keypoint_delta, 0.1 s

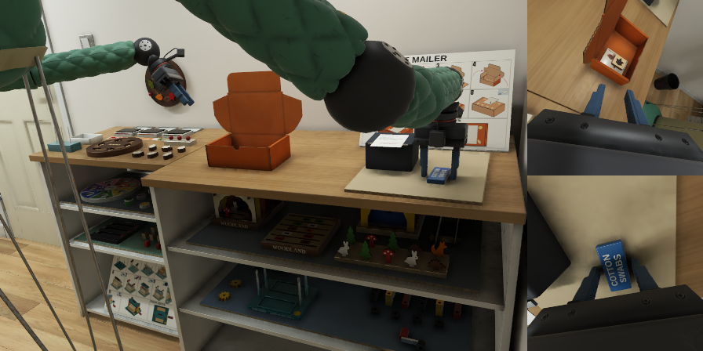R 391 377 987, 0 100 0, 85 0 -53, 56. L -264 205 1372, 57 77 -29, -19 -22 -96, 36. Base. Camera 400, -3 33 94, 100 9 0

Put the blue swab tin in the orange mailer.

R501500500503500498495500503 L500500500 B500500500
